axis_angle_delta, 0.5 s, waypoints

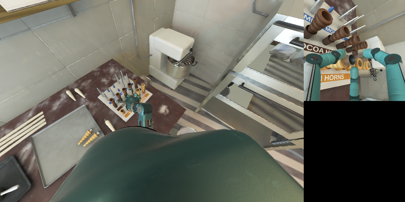R 520 -99 929, 90 -23 -38, -3 -89 46, 42, tips 0 -30 152, 26 15 153, -25 15 153. Base. Camera 89 -32 1534, 44 -24 -86, -48 -88 0

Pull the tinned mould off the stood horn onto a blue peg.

position: 0.2 0.0 0.0; rotation: -0.98 -0.11 -0.14 0.3; gripper: 4.1; thumb: 0.0 0.1 0.1; index: -0.1 -0.1 0.0; middle: 0.1 -0.1 0.0
base: 0.0 0.0 0.0
